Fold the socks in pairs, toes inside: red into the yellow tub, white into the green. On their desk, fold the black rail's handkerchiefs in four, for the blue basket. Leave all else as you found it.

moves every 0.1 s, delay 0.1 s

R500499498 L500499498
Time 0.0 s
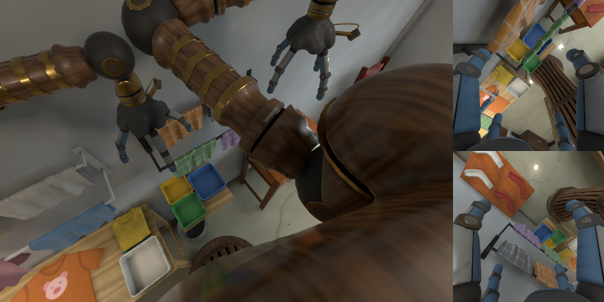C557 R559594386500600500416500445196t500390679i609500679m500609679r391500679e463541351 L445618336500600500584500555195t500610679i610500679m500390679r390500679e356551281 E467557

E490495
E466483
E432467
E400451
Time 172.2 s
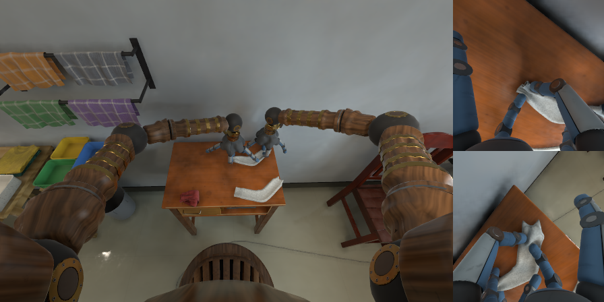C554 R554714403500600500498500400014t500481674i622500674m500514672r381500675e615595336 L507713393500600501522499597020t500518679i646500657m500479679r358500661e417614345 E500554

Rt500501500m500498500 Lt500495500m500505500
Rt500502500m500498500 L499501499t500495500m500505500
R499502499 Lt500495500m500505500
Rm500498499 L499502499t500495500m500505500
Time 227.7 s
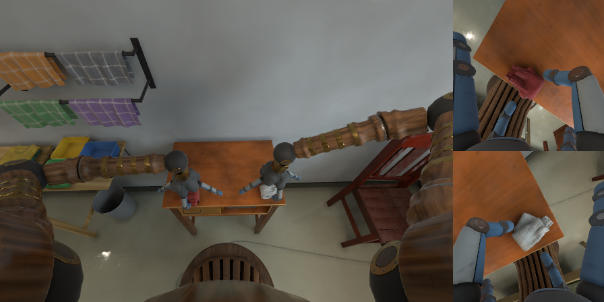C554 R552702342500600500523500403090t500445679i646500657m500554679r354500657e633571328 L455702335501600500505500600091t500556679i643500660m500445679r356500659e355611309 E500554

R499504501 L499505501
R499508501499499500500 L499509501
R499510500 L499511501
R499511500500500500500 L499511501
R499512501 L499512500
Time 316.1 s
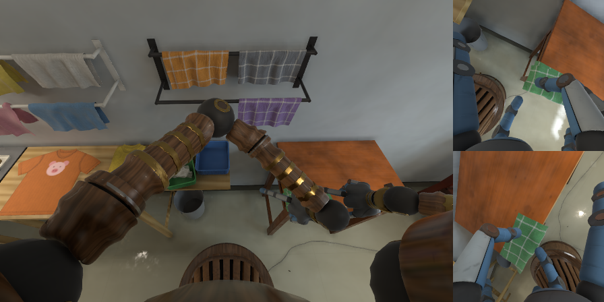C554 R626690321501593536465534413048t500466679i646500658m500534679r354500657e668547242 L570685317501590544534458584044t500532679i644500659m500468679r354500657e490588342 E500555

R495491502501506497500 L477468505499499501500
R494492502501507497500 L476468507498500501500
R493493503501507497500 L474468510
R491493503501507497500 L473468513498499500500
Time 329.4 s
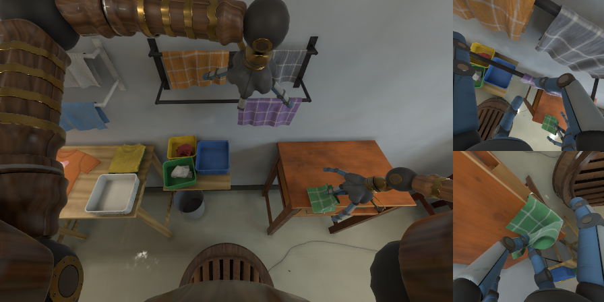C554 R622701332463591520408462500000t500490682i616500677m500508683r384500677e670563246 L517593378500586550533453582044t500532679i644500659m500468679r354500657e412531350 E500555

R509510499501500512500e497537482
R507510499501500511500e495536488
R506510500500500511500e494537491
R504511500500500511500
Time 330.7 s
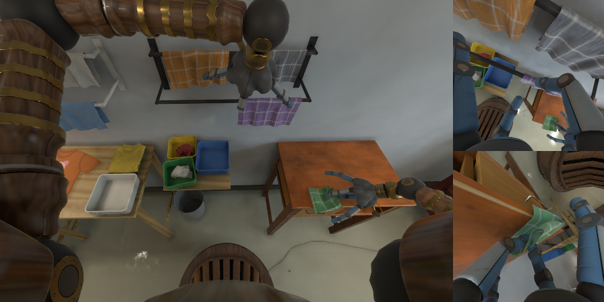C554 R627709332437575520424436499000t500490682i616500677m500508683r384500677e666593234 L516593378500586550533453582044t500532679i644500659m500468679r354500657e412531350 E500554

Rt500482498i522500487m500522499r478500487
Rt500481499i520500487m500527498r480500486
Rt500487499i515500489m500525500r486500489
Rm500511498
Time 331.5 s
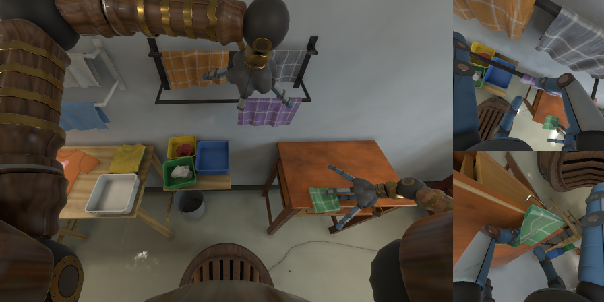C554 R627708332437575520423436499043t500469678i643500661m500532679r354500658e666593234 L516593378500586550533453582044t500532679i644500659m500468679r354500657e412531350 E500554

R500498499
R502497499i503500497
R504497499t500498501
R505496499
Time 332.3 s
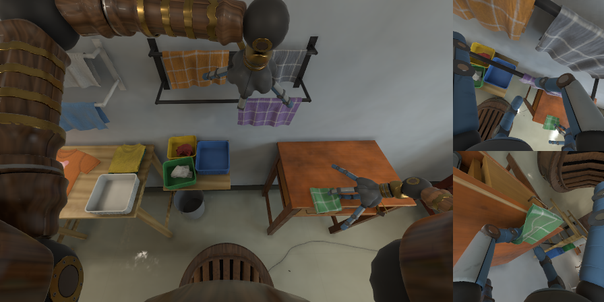C554 R631707332437575520423436499044t500468679i646500657m500532679r354500658e666593233 L516593378500586550533453582044t500532679i644500659m500468679r354500657e412531350 E500554

R516493500e501498505
R517492499e501498503
R516488499
R515485499
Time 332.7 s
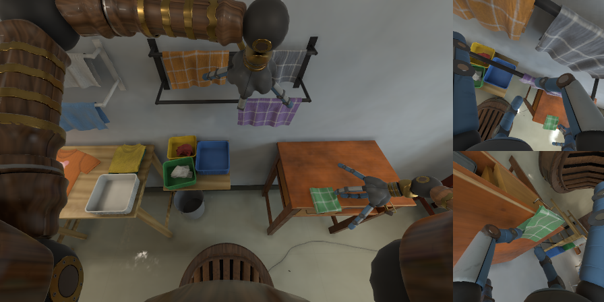C554 R639704332437575520423436499044t500469679i646500657m500532679r354500658e666591233 L516593378500586550533453582044t500532679i644500659m500468679r354500657e412532350 E500554

R513480499
R510479500
R505486499e502492503
hold
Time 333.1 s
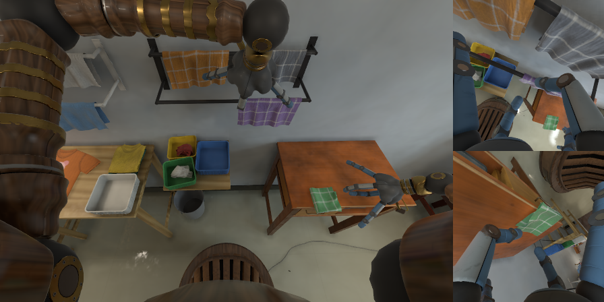C554 R645697332437575520423436499044t500469679i646500657m500532679r354500658e667587232 L516593378500586550533453582044t500532679i644500659m500468679r354500657e412532350 E500554

hold
hold
R502488502502497497500 L499503488501500500500t500502500m500498500
R505476504504495495500 L498507477t500506500m500494500
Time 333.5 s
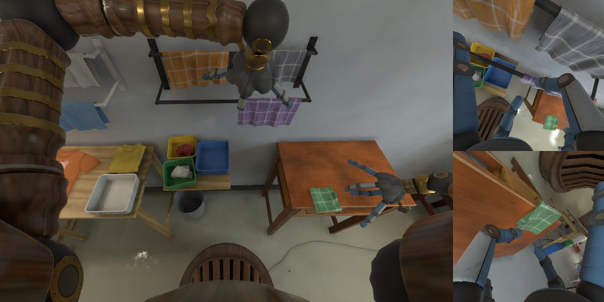C554 R645696332437575520423436499044t500469679i646500657m500532679r354500658e667586232 L516593378500586550533453582044t500532679i644500659m500468679r354500657e412532350 E500554

R507470505504494494500e504477504 L498510472502501500500
R506470505504493493500 L499511472
R505469507505493493500 L500513473501500500500
R503469507505493493500e502479501 L500515473501500500500
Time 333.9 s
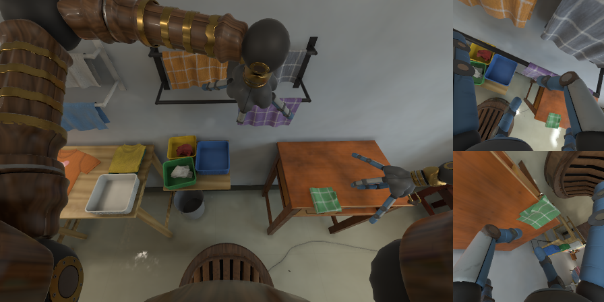C554 R648685334442579519418443489044t500469679i646500657m500532679r354500658e669576232 L516597368500585552534451580055t500537679i644500659m500463679r354500657e413532350 E500554

R502468507505493492500e502475503 L500516473501500500500
R500466508505492492500e502474503 L500518474502500500500
R498465508506492493500e500475502 L502521475502500501500
R497464510506492492500e500475503 L505524475502500501500e526507507
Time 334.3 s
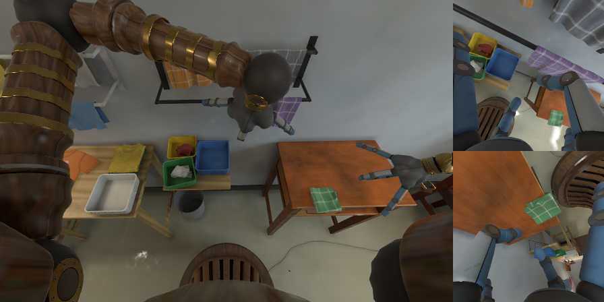C554 R650671338450584519414455475044t500469679i646500657m500532679r354500658e669564232 L517604356500584555534448579056t500538679i644500659m500462679r354500657e418533352 E500555

R496462511506492492500e499474502 L509527476503500500500
R494460512506491492500e499474505 L512530476503500500500
R492462511506491492500e498475504 L515535476502501500500
R491460512506491491500e496473504 L518535476503501500500e548503501
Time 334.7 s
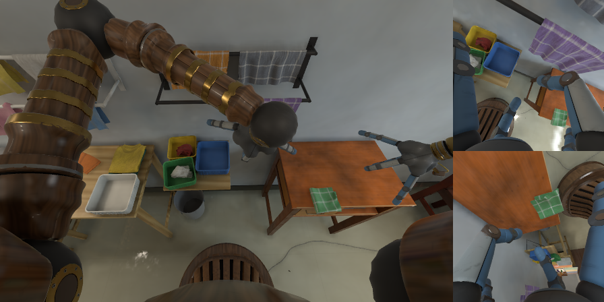C554 R649656343458588521414468461044t500469679i646500657m500532679r354500658e669553232 L521617346500581558534445577056t500538679i644500659m500462679r354500657e432539355 E500555

R489460512506491491500e496474505 L520537476503500500500e553505498
R488460512506491491500e495474505 L522536477503500501500e553517499
R488462512507491491500e495475505 L523537478503501500500e554515494
R486464512507491491500e494477504 L523536479503501500500e555509490
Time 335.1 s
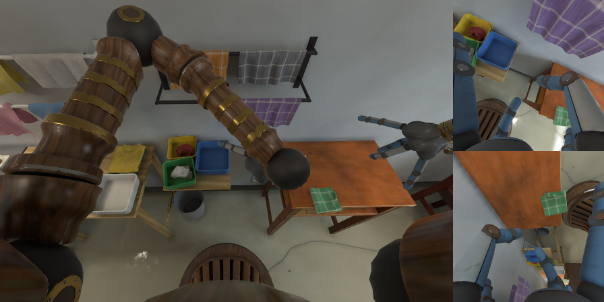C554 R645638349468592524417485447044t500469679i646500657m500532679r354500658e666539233 L530633337499578562534442574056t500538679i644500659m500462679r354500657e454543354 E500555

R485465511506491492500e494478504 L524533480503500500500e551516489
R484465510506491492500e494479505 L525532479503500500500e547526489
R480465510506492492500e495484504 L527532479503501500500
R477465509506492492500e500500501 L529532480503501500500
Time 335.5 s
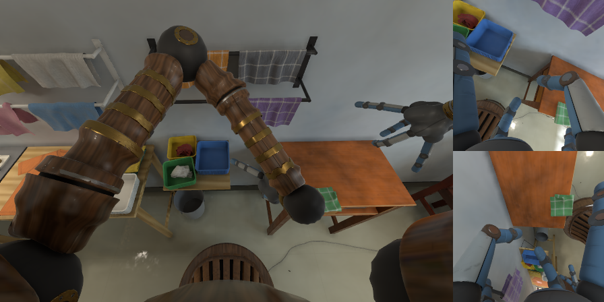C554 R640623355477593529424501435044t500469679i646500657m500532679r354500658e663527234 L540649328499575566535438571056t500538679i644500659m500462679r354500657e477551350 E500555

R474465508505492493500e505514500 L531531480503501500500
R473466508505492493500e506516504 L534530480503501500500
R471469508506492493500e504510508 L535529481503501499500
R468472509506492493500e504509512 L535529483503501499500
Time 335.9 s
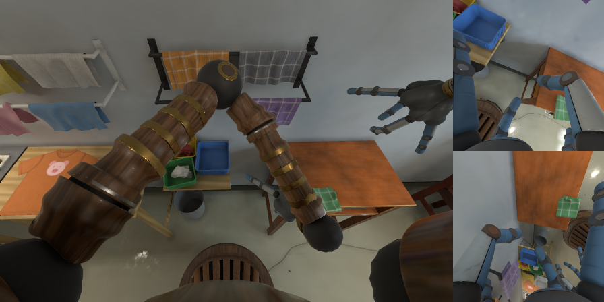C554 R629608359485593534433515427044t500469679i646500657m500532679r354500657e663528235 L555663320499572570536435567056t500538679i644500659m500462679r354500657e496564341 E500555

R466475509505493493500e504509516 L535528485503501499500
R466479509505493492500e505513520 L535528486503500499500
R467484509505492492500e504512523 L534527489503501500500
R467489509505492493500 L534526491503501500500
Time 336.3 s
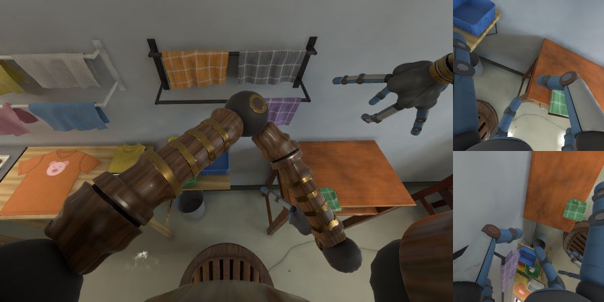C554 R616597364492591540445529422044t500469679i646500657m500532679r354500658e665531241 L570676314498568573536432564056t500538679i644500659m500462679r354500657e511575329 E500555

R467494509504494495500 L534526493502501499500
R467497510504496496500 L533525495502501499500
R466499511503497497500e495492528 L532524496503501499500
R466500511502497498500e494491529 L532523496503501499500
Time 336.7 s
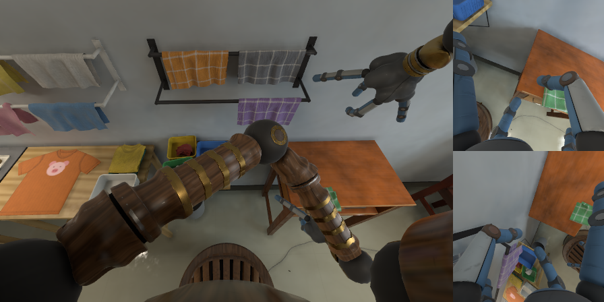C554 R602595369496589545455538419044t500469679i646500657m500532679r354500658e664529252 L585687311498565576536429561056t500538679i644500659m500462679r354500657e522585316 E500555

R466500510502497498500e495500532 L531523497502502499500
R466501510502497498500e498515536 L531522497502502499500e512526469
R465502510502497498500e496514537 L530521497502501499500
R465503511502498498500 L529520498502501499500
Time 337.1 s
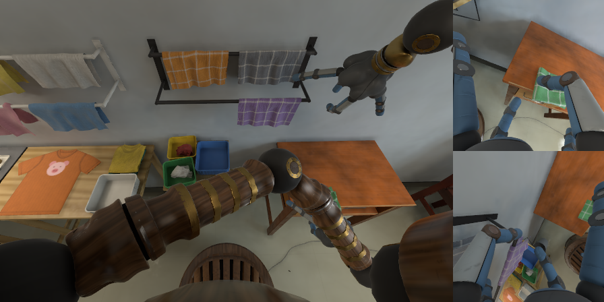C554 R588595374497588547460542419044t500469679i646500657m500532679r354500658e662528267 L600698310498561579537427557056t500538679i644500659m500462679r354500657e529596301 E500554

R466503510502498497500 L529518498502501499500
R467504509502498498500 L527518498502501499500
R469504508502498498500 L525516498502501499500
R473504508501498498500 L522514498
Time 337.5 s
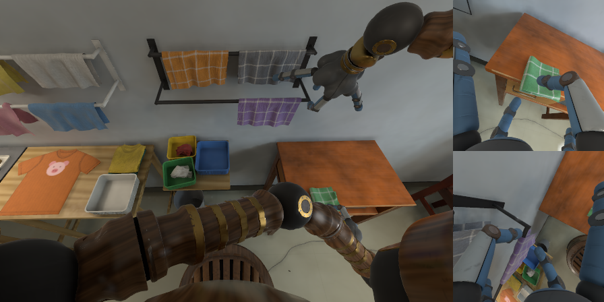C554 R574597380499587549464545418044t500469679i646500657m500532679r354500658e656528283 L612707309498558581537425555056t500538679i644500659m500462679r354500657e534606283 E500554

R481503505e492499517 L515509499501501499500
R491501501501499500500e497500505
R497499499
hold
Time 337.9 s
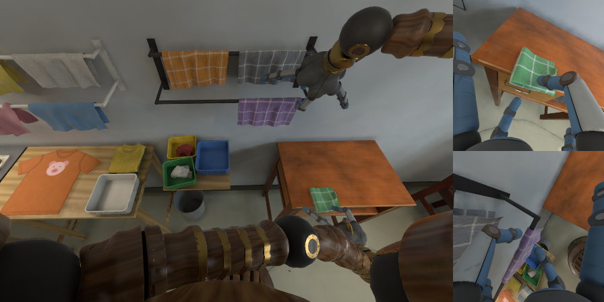C554 R566599382500587550467547418044t500469679i646500657m500532679r354500658e652526292 L619712308498557582537424553056t500538679i644500659m500462679r354500657e536613268 E500555

hold
L499501501
L499504504
L499506506
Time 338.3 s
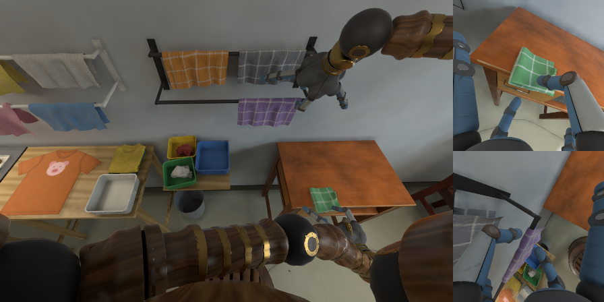C554 R566599382499586550467547418044t500469679i646500657m500532679r354500658e652527291 L619712309499557582537424553056t500538679i644500659m500462679r354500657e535613269 E500554

L499506508500501499500
L499505510
L499503511
L498502510
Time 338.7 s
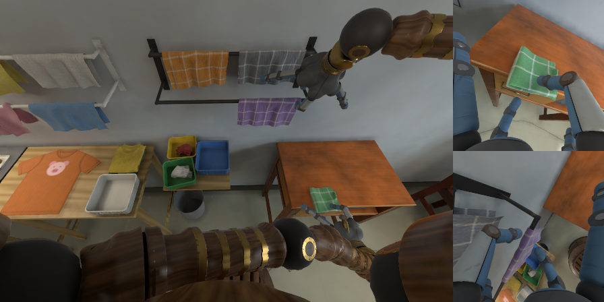C554 R566599382499586550467547418044t500469679i646500657m500532679r354500658e652527292 L620715313500557582537424553056t500538679i644500659m500462679r354500657e534616267 E500555

L498501511
L498500511
L498499510
L498498506
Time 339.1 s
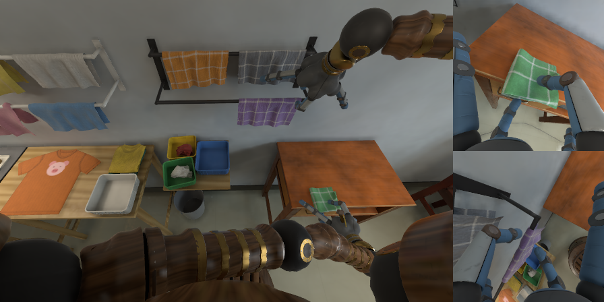C554 R566599382499586550467547418044t500469679i646500657m500532679r354500658e652527291 L620716318500557582537424553056t500538679i644500659m500462679r354500657e534617267 E500554

L498498502
hold
hold
L498498499499500500500
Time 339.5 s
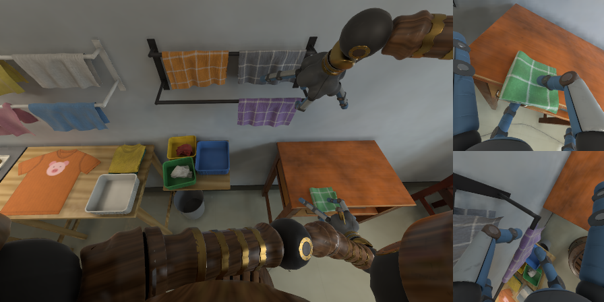C554 R566599382499586550467547418044t500469679i646500657m500532679r354500658e652527291 L620716320500557582537424553056t500538679i644500659m500462679r354500657e533617267 E500554

L498498499
L498498499500500500500t500496500i502500498m500504500
L497498497t500495500m500506500
L496497497t500495500
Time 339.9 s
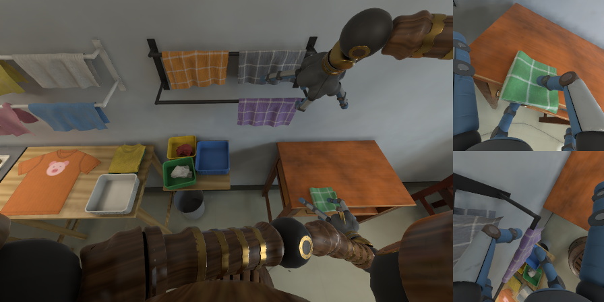C554 R566599382499586550467547418044t500469679i646500657m500532679r354500658e652527291 L620716320500558582537424554052t500536679i644500660m500464679r354500657e534617268 E500554

L497496497t500495500m500506500
Lt500495500m500506500
L498498497t500495500m500506500
L498498497t500495500m500506499
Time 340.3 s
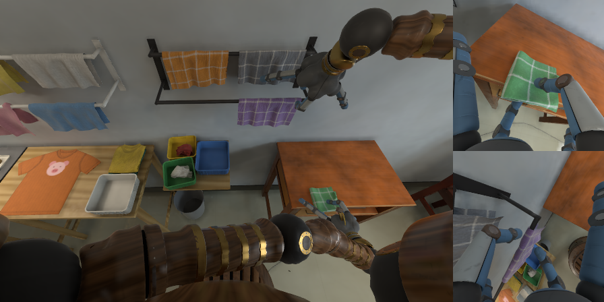C554 R566599382499586550467547418044t500469679i646500657m500532679r354500658e652527291 L619716319500558582537424554039t500529679i643500660m500471680r354500657e534616270 E500554

L498497497t500495500m500506499
L498496497t500495500m500506500
Lt500495500m500505500
L498497498t500495500m500505500
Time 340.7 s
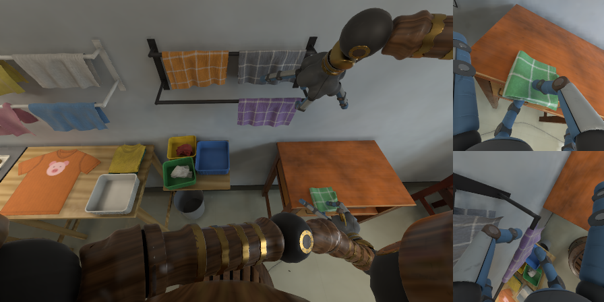C554 R566599382499586550467547418044t500469679i646500657m500532679r354500658e652527291 L619715318500558582537424554026t500523679i643500660m500477679r354500657e534615270 E500555

L498497498t500495500m500506500
L499496497t500495500m500506500
Lt500495500m500506500
L498497498t500494500m500506500
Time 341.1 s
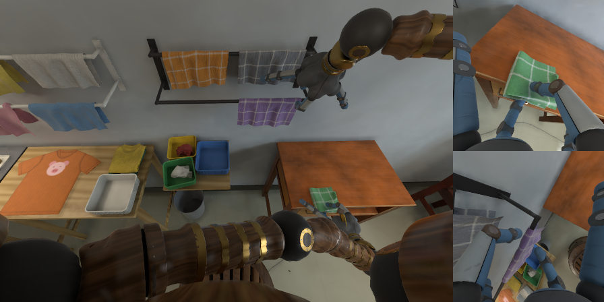C554 R566599382499586550467547418044t500469679i646500657m500532679r354500658e652527291 L619714317500558582537424554014t500517679i643500660m500484679r354500657e534614271 E500554

L498497498t500494500m500506500
Lt500494499m500507499
L498497498t500494500m500507500
Lt500494500m500508501
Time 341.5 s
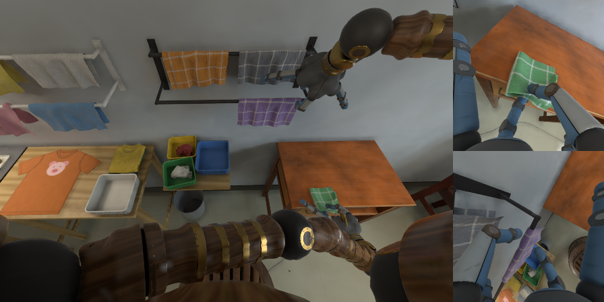C554 R566599382499586550467547418044t500469679i646500657m500532679r354500658e652527291 L619714317500558582537424554002t500511679i643500660m500489680r354500657e534614272 E500554

L498497498t500493499m500509499
Lt500492499
Lt500491496i502500498m500514494r501500501
L498498499t500487492i498500501m500521490r505500504
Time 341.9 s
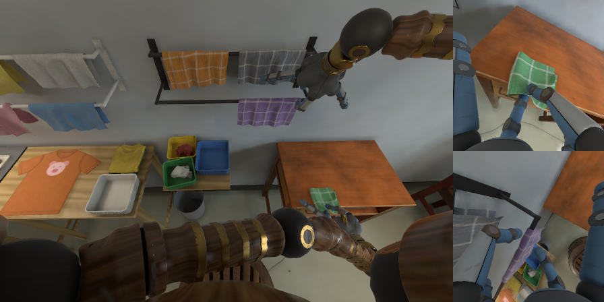C554 R566599382499586550467547418044t500469679i646500657m500532679r354500658e652527291 L619713317500558582537424554000t500508682i643500660m500488684r354500657e534613273 E500554

Lt500485490i494500505m500527486r508500507
Li492500506r508500506
L499499499i494500505r508500506
Li496500503r508500506
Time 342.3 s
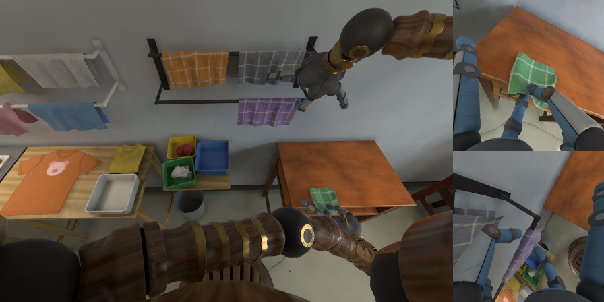C554 R566599382499586550467547418044t500469679i646500657m500532679r354500658e652527291 L619713317500558582537424554000t500510682i633500668m500490684r362500664e534613273 E500554

Li498500501r508500505
Li498500501r508500505
Lr508500505
Li496500502r508500505
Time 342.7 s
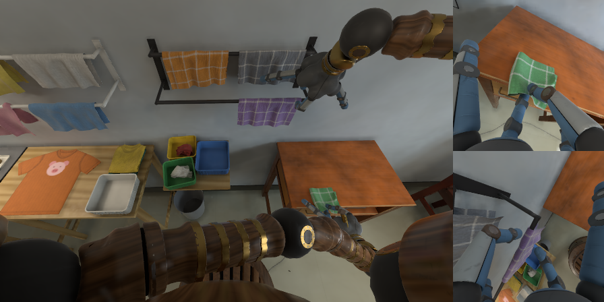C554 R566599382499586550467547418044t500469679i646500657m500532679r354500658e652527291 L619713316500558582537424554000t500510682i629500671m500490684r372500671e534613272 E500554

L497498499i495500503r508500505
Li495500503r505500503
Li495500503
hold
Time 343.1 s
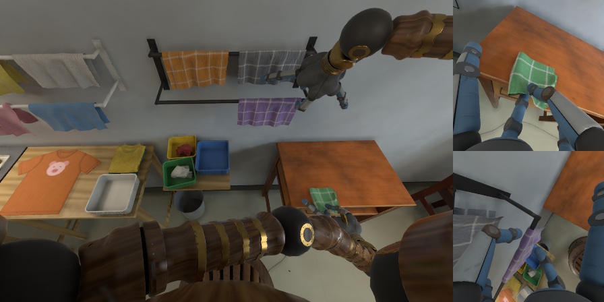C554 R566599382499586550467547418044t500469679i646500657m500532679r354500658e652527291 L619713316500558582537424554000t500510682i624500673m500490684r379500676e534613273 E500554

hold
L499492501499499499500
L498482503496497498500
L497474506494496496500
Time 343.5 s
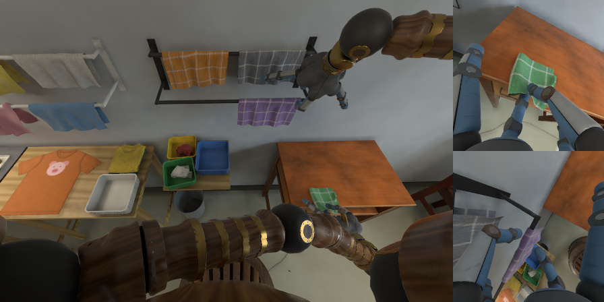C554 R566599382499586550467547418044t500469679i646500657m500532679r354500658e652527292 L619711317499559581536425555000t500510682i622500675m500490684r380500676e534612275 E500555

L496471507493496496500
L496469508493495495500
L496467510492494495500
L496467511491494495500
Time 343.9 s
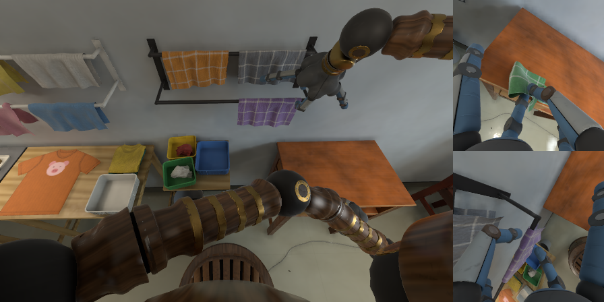C554 R566599382499586550467547418044t500469679i646500657m500532679r354500658e652527291 L618699320499567574527429565000t500510682i622500675m500490684r380500676e533600291 E500554

L494467513491494495500
L492470513491494495500
L491473511491494495500
L487477509493495496500
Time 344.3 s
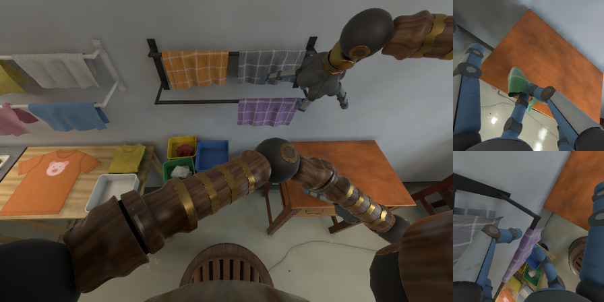C554 R566599382499586550467547418044t500469679i646500657m500532679r354500658e652527291 L615686325499577564515437576000t500510682i622500675m500490684r380500676e527590308 E500555

L482480508496496497500
L475481507497497498500
L469483506497497498500
L463484506497496498500
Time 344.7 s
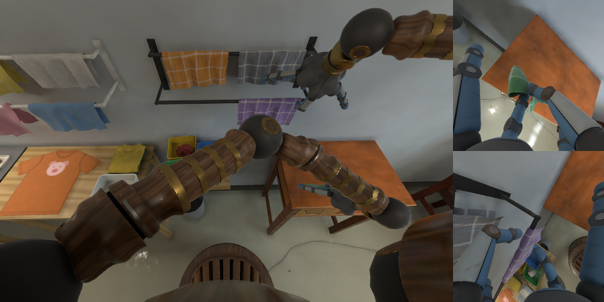C554 R566599382499586550467547418044t500469679i646500657m500532679r354500658e652527291 L607678328500581559508441581000t500510682i622500675m500490684r380500676e518583321 E500554

L459485506497496499500
L456487506497497499500
L455489507497496499500
L457491508497496499500
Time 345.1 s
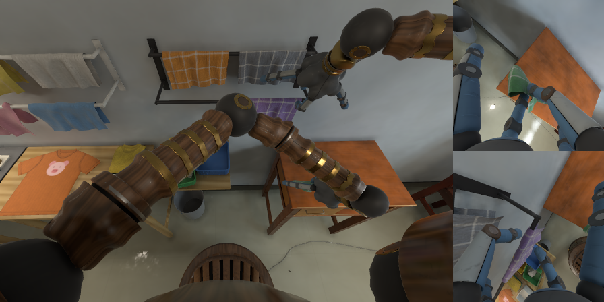C554 R566599382499586550467547418044t500469679i646500657m500532679r354500658e653527291 L589672331500583555503445583000t500510682i622500675m500490684r380500676e504579334 E500554

L459493508498497499500
L461495509e469492518
L461496511499499501500
L461495513
